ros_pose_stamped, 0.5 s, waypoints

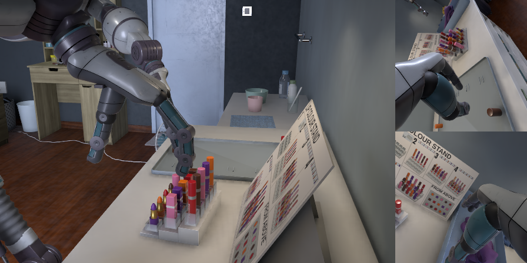R 581 -280 253, 0 0 -100, 100 0 0, 119, tips 21 -14 152, 30 130 154, 6 130 155. L 443 361 127, 44 13 -89, -32 95 -2, 19, tips 21 -31 153, 23 -86 155, 8 -54 93. Base. Camera 793 -796 462, -22 93 -30, 97 23 0
right_pose: {position: {x: 0.5809, y: -0.2803, z: 0.2525}, orientation: {x: 0.707, y: 0.707, z: 0.000, w: 0.001}}
right_gripper: {position: 0.1190}
right_thumb: {thumb_x: 0.0213, thumb_y: -0.0136, thumb_z: 0.1519}
right_index: {index_x: 0.0299, index_y: 0.1296, index_z: 0.1536}
right_middle: {middle_x: 0.0057, middle_y: 0.1303, middle_z: 0.1545}
left_pose: {position: {x: 0.4428, y: 0.3611, z: 0.1268}, orientation: {x: -0.160, y: 0.959, z: 0.026, w: 0.233}}
left_gripper: {position: 0.0191}
left_thumb: {thumb_x: 0.0215, thumb_y: -0.0306, thumb_z: 0.1529}
left_index: {index_x: 0.0226, index_y: -0.0857, index_z: 0.1545}
left_middle: {middle_x: 0.0084, middle_y: -0.0545, middle_z: 0.0931}
base: {forward: 0.0000, left: 0.0000, turn_left: 0.000}

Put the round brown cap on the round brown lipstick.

right_pose: {position: {x: 0.5815, y: -0.2801, z: 0.2525}, orientation: {x: 0.707, y: 0.707, z: 0.000, w: 0.000}}
right_thumb: {thumb_x: 0.0212, thumb_y: -0.0135, thumb_z: 0.1519}
right_index: {index_x: 0.0300, index_y: 0.1295, index_z: 0.1536}
left_pose: {position: {x: 0.4321, y: 0.3977, z: 0.0678}, orientation: {x: -0.230, y: 0.946, z: 0.055, w: 0.222}}
left_thumb: {thumb_x: 0.0213, thumb_y: -0.0308, thumb_z: 0.1527}
left_index: {index_x: 0.0230, index_y: -0.0862, index_z: 0.1546}
left_middle: {middle_x: 0.0083, middle_y: -0.0547, middle_z: 0.0932}
base: {forward: 0.0000, left: -0.0001, turn_left: 0.000}
